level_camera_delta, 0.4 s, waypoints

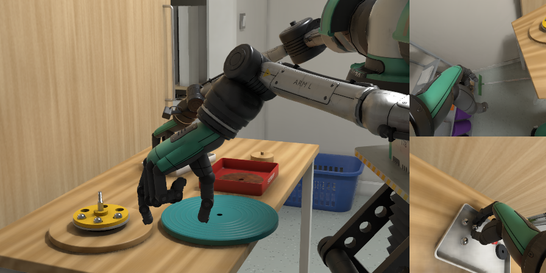R -118 472 1575, 2 100 0, -81 1 59, 15, tips 15 31 124, 24 61 126, 7 62 125, -10 40 66, -21 39 59. L -43 292 721, 0 100 0, 100 0 5, 40, tips 15 -9 124, 15 -85 126, 6 -44 74, -10 -40 66, -21 -39 60. Base. Camera 1292, 0 25 97, 100 1 0

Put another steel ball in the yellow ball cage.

R500502499500500500485t501507497i499493498m499496498r500501498l500500498 L500500500500500500501t500500500m500500500r500500500l500500500 B500500500
